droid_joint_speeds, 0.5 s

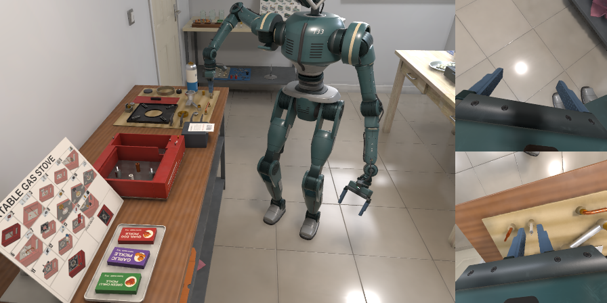R joints 73 126 -112 120 80 -54 59, 125 -529 862, -1 0 -100, 90 44 0, 24. L joints -11 19 -2 35 -64 25 -122, 224 370 468, 51 -17 -84, -35 -94 -2, 110. Torso joints 432. Base. Camera 1644 580 1618, -71 -47 -53, -55 84 -1

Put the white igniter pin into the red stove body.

[0.04, -0.04, -0.09, -0.03, -0.04, 0.04, 0.02, 0.78, -0.01, 0.01, -0.01, 0.03, -0.01, -0.01, 0.02, 0.00, -0.002, 0.000, 0.000, 0.000]
